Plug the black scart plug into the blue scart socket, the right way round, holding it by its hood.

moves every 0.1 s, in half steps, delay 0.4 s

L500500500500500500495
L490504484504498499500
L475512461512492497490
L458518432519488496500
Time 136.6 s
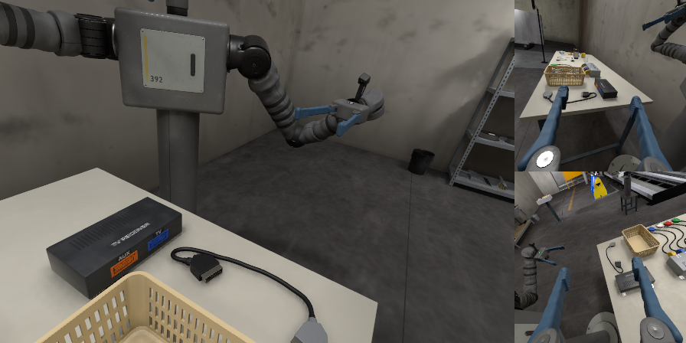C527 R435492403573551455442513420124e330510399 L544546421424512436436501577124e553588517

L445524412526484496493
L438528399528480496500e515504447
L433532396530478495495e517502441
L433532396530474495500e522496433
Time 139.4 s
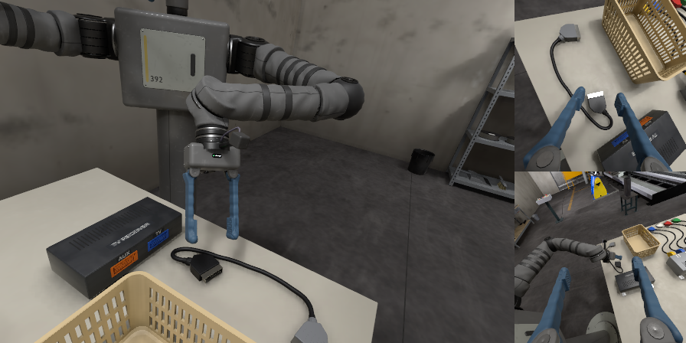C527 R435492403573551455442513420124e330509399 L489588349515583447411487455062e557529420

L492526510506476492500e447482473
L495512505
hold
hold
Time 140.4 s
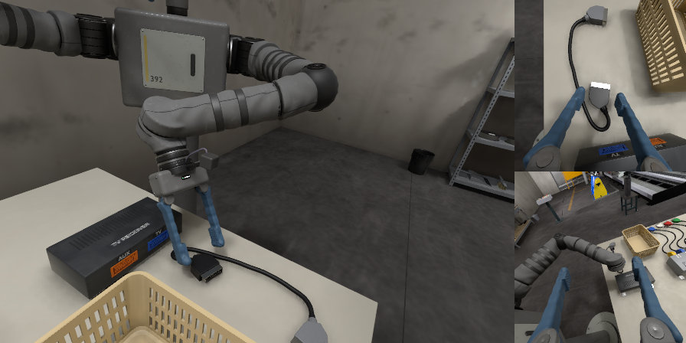C527 R435492403573551455442513420124e330510399 L485599351538585463430500428062e535523406

L503528493e496504499
L501528494e493504497
L499520496e493498497
L498512499e493492497
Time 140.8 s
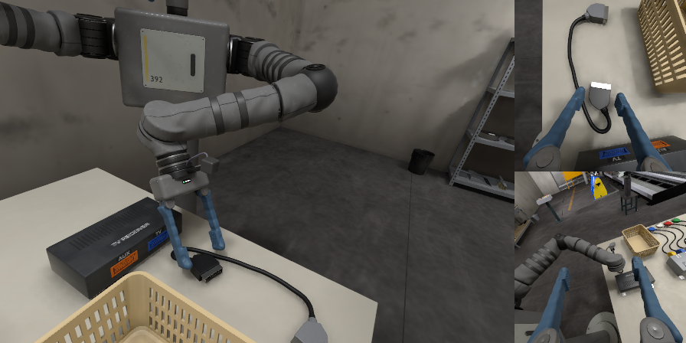C527 R435492403573551455442513420124e330510399 L486601351538585463430500428062e535524406

L500510500499500502460e498494499
L500510500499500502460
L500504500499500502490
L500504500500500500490
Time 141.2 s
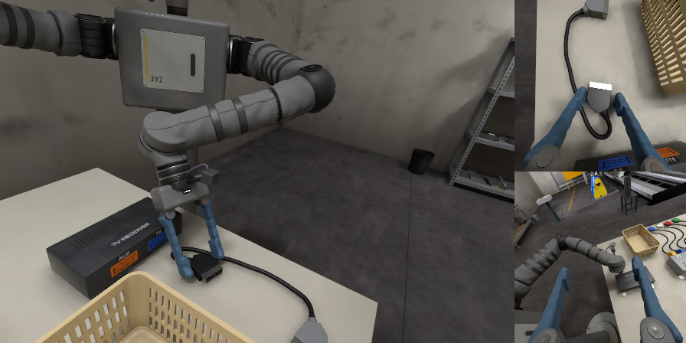C527 R435492403573551455442513420124e330510399 L486605350538585463430501428058e534524406

L500502500500504500490
L500492500500514500500e511482504
L500480498500524502500e520460508
L498472499500536500500e525442511
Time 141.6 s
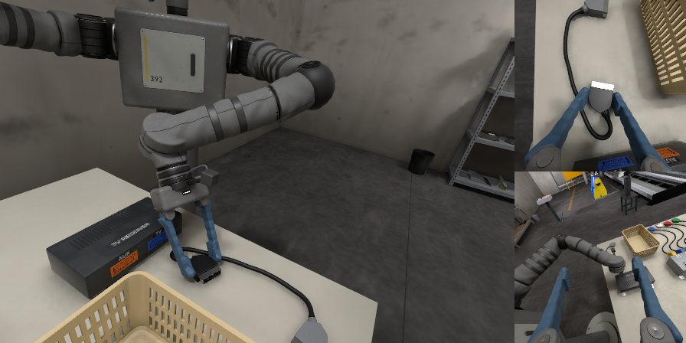C527 R435492403573551455442513420124e330510399 L486606349538585463430500428047e533522405

L495472497500542502500e532450515
L496480499500546500500
L498486499500546502500
L496490499500546500500
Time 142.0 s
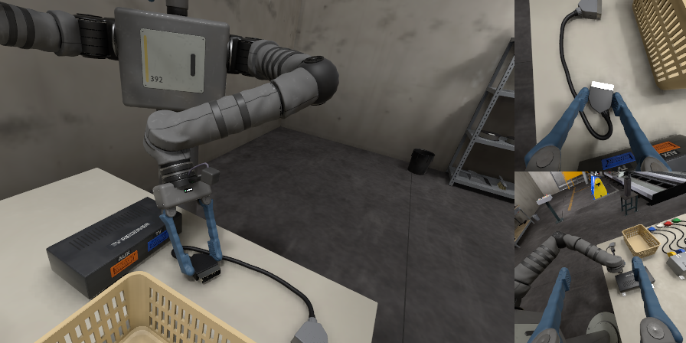C527 R435492403573551455442513420124e330510399 L486604349534585459424500435047e535520406

L495494497500546500500
L493496497500546500500
L496496499500548500500
L494496499500548502500
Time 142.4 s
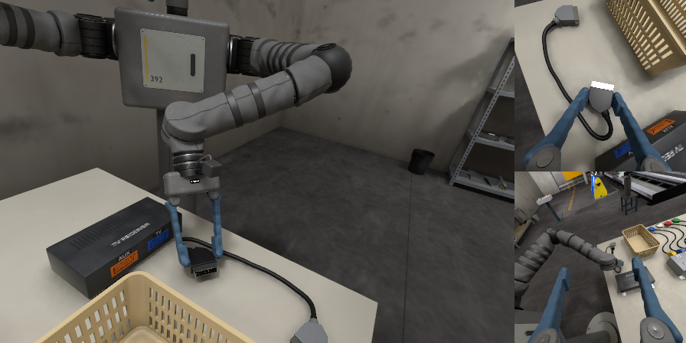C527 R435492403573551455442513420124e330510399 L485601349522585452409500458047e541513409

L494496499500548502500
L494498499500546502500
L494498499500546500500e534496525
L494498501500546500500
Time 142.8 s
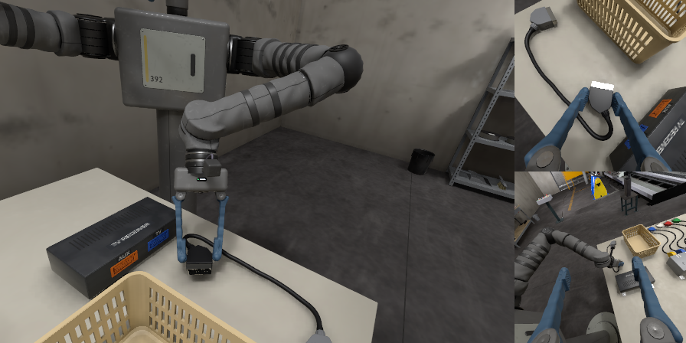C527 R435492403573551455442513420124e330510399 L484600349508585448401500485047e549513413

L492498502500546500500
L492500502500546500500
L492500502500546502500
L492500502500548502500
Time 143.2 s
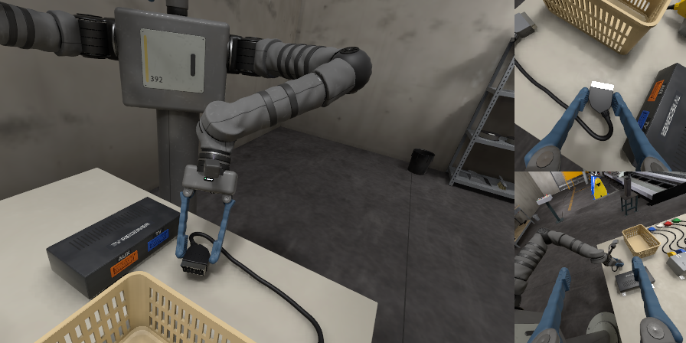C527 R435492403573551455442513420124e330510399 L483600348493585448401500513047e556513418

L492500502500548502500
L492500502500548500500
L492500502500546500500
L493500504500546500500
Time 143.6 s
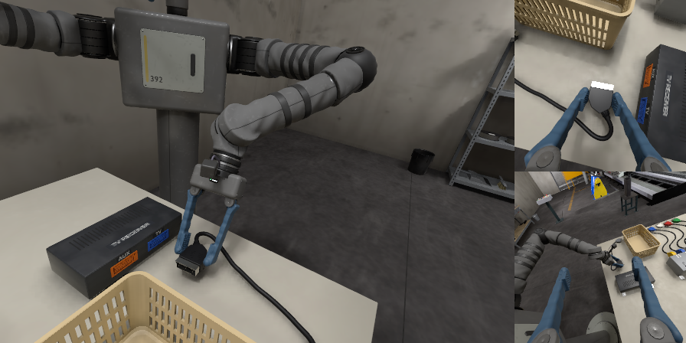C527 R435492403573551455442513420124e330510399 L482600349479585452408500540047e560512422

L491500504500546500500
L491500504500548500500
L489502505500548500500
L489502507500548502500
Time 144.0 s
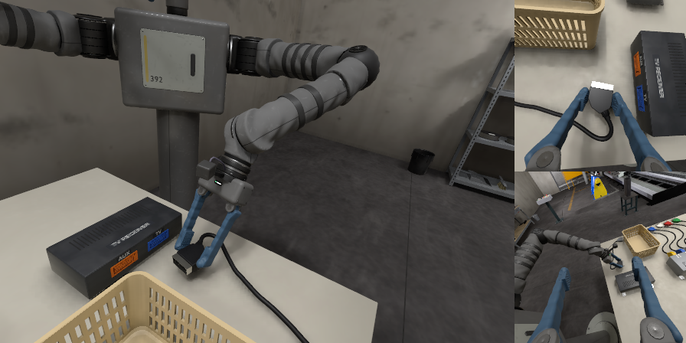C527 R435492403573551455442513420124e330510399 L480600349466585460423500564047e562512424

L489500507500548502500
L489502507500548500500
L489502507498548500500
L489502507500548500500
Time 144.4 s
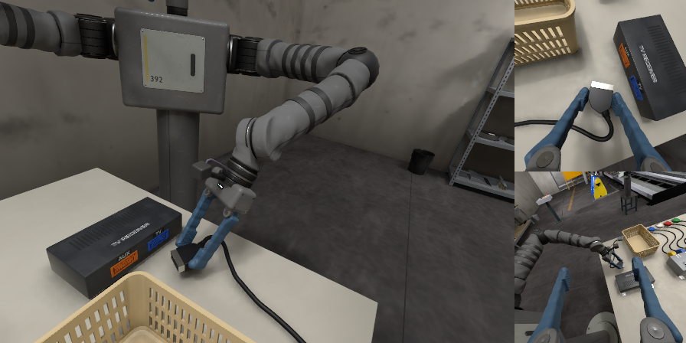C527 R435492403573551455442513420124e330510399 L479600350456585471444500583047e562513424

L489502507500548500500
L487502507500548500500
L488504509500548500500
L488502509500548500500
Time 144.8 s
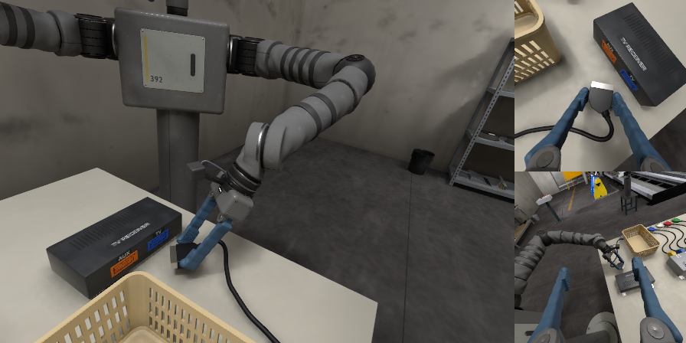C527 R435492403573551455442513420124e330509399 L477600351450585484470500595047e561517422

L488502509500548500500
L488502509500546500500
L488502509500546500500
L488502509500548500500
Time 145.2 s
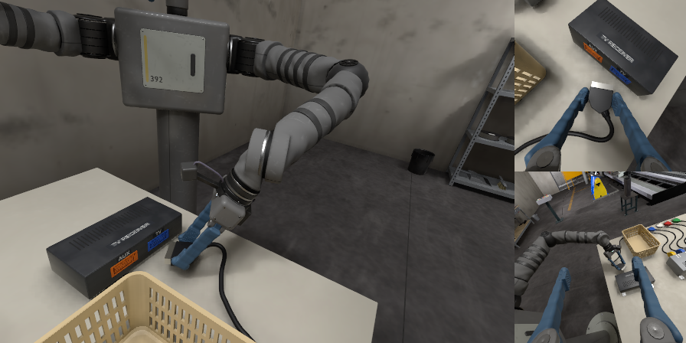C527 R435492403573551455442513420124e330509399 L475601352447585499498500600047e556520418

L488502509500546500500
L487502507500540500500
L491502506500530500500
L495502503500518500500
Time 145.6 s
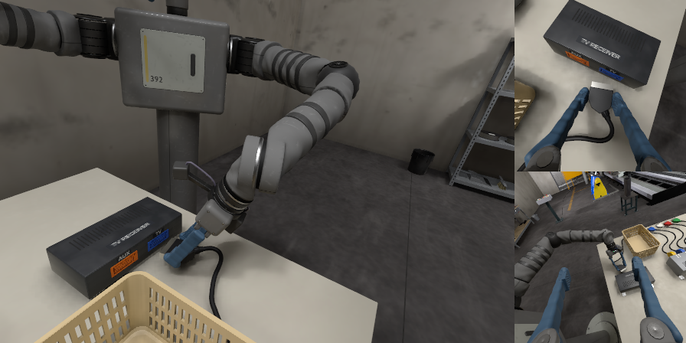C527 R435492403573551455442513420124e330509399 L473601354449585514526500597047e549521413

hold
hold
hold
hold
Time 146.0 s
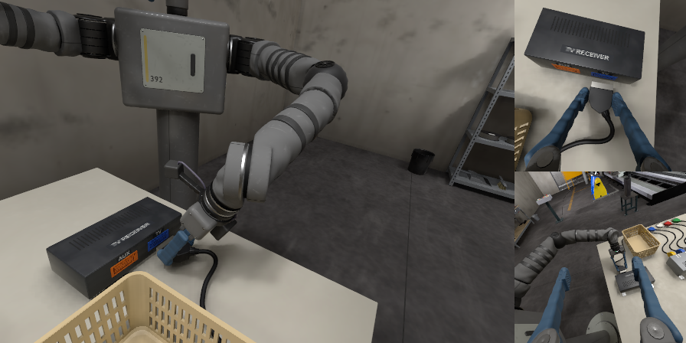C527 R435492403573551455442513420124e330509399 L471601355453585525547500588047e541521409

hold
hold
L500498500500502500500
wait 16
L493498504498498500500
L485498507498496500500
L484498510
L486498509
L487500507
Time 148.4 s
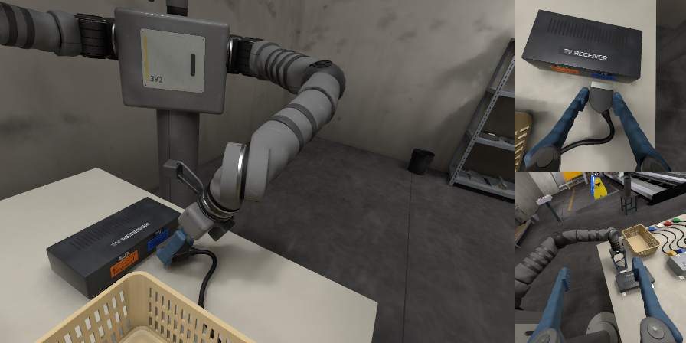C527 R435492403573551455442513420124e330510399 L471601355454585526549499587047e540521408

L487500507
L487500507
L489500507
hold
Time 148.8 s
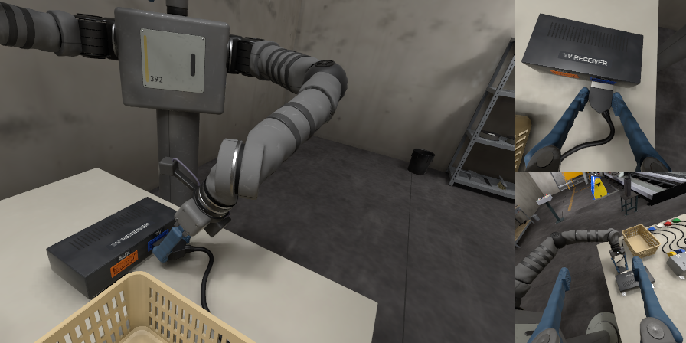C527 R435492403573551455442513420124e330510399 L469601357453585525547500588047e541521409

hold
hold
hold
L486502509
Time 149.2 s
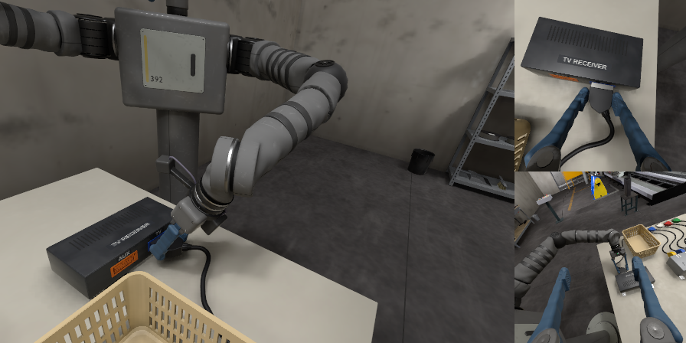C527 R435492403573551455442513420124e330510399 L467601357453585524547500588047e541521409

L480504513
L475506514
L473508516
L471508517
L473510516
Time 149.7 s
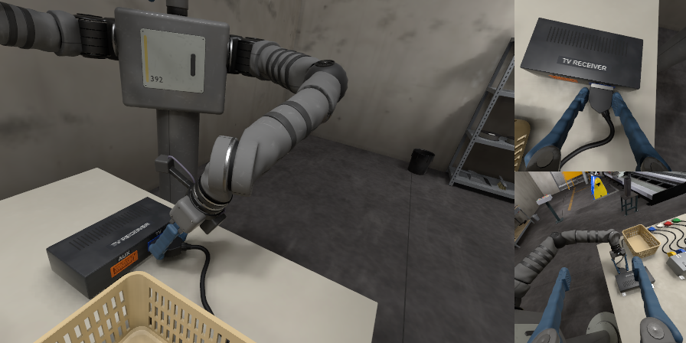C527 R435492403573551455442513420124e330510399 L466601358453585524547500588047e541521409

hold
L476508514
L486506509
R498500500 L495502503
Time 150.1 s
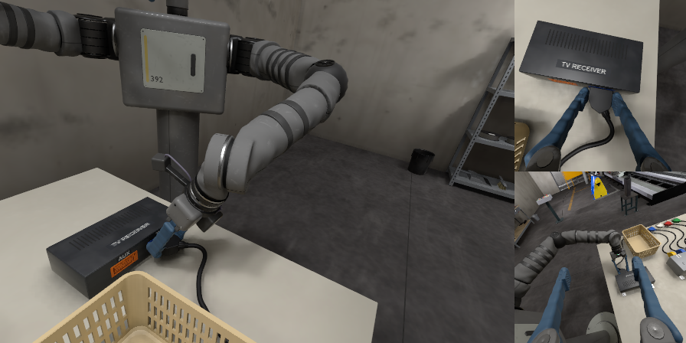C527 R435492403573551455442513420124e330510399 L465601358453585524547501588047e541521409

L500502500
L502502500
L503500497
R500500500
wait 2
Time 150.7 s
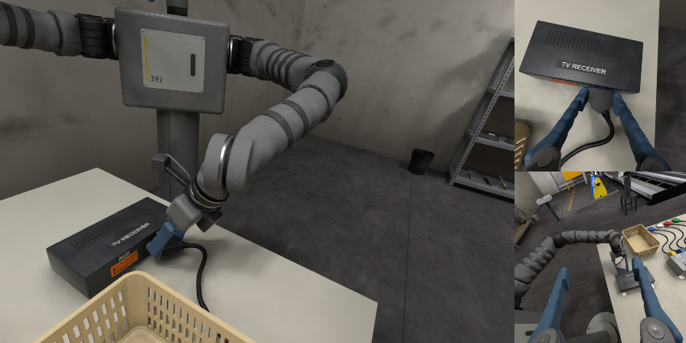C527 R435492403573551455442513420124e330510399 L465601358453585524547501588047e541521408

L503500497500500500528
hold
hold
hold
hold
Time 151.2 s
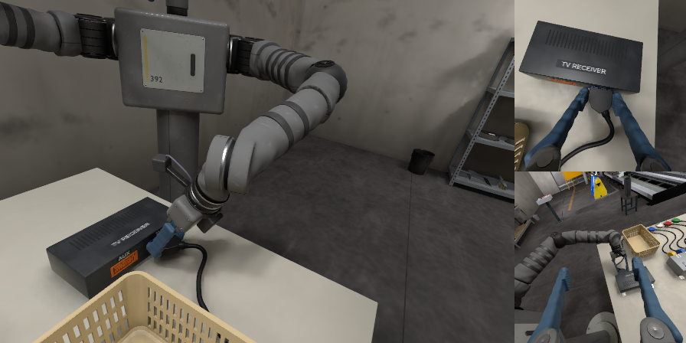C527 R435492403573551455442513420124e330510399 L465601358453585525547500588047e541521409

hold
L502494500
L509480496
L519456496
L531428499
L536412514e538440522
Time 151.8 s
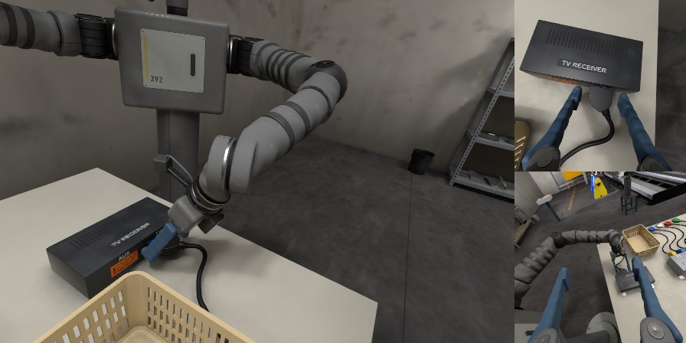C527 R435492403573551455442513420124e330510399 L466601358453585525547500588075e541521409

L537406535
L533414546
L527428547
L519450537
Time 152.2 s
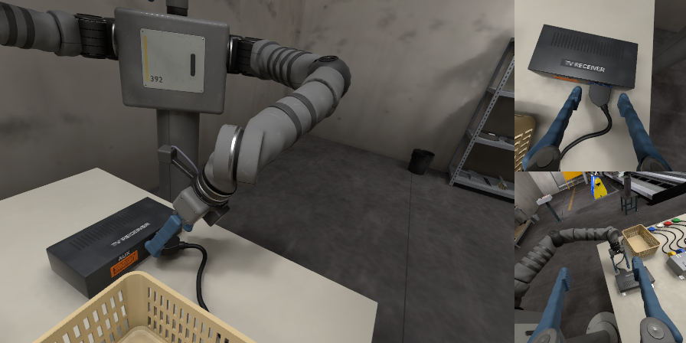C527 R435492403573551455442513420124e330510399 L468595358453585524547501588075e543518410

L509474522
L504490509
hold
hold
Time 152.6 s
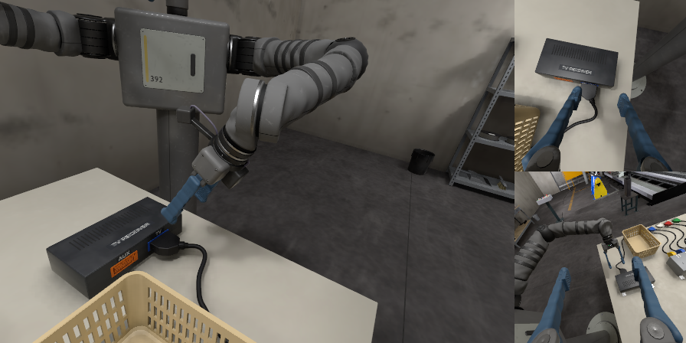C527 R435492403573551455442513420124e330510399 L474579364453585524547501589075e552508416

hold
hold
hold
hold
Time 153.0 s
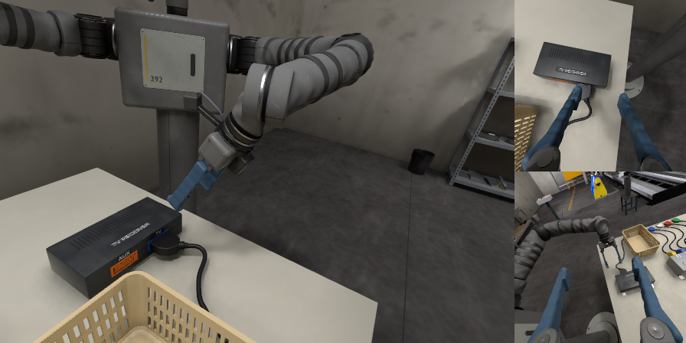C527 R435492403573551455442513420124e330510399 L476576367453585524547501588075e554506418

hold
hold
hold
hold
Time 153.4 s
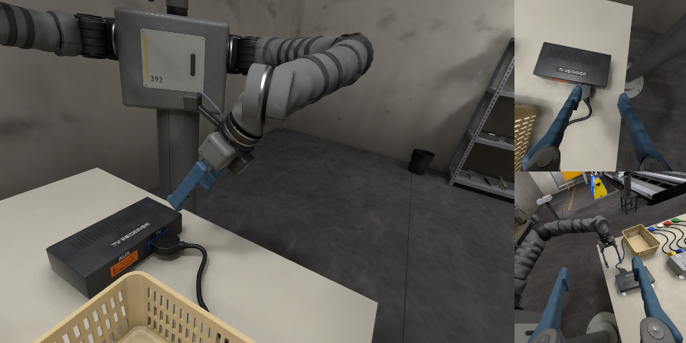C527 R435492403573551455442513420124e330510399 L476576367453585525547500588075e554506418

hold
hold
hold
hold
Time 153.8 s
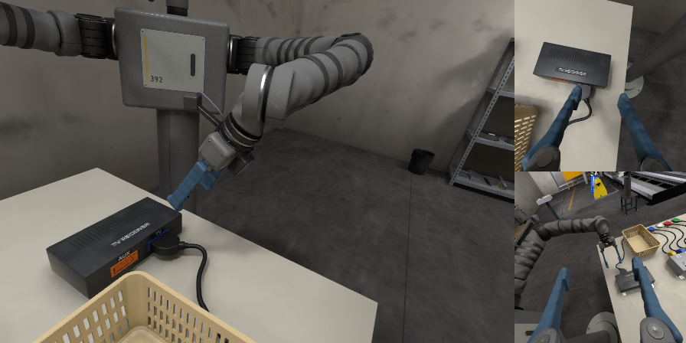C527 R435492403573551455442513420124e330509399 L476576367453585525547500588075e554506418

done
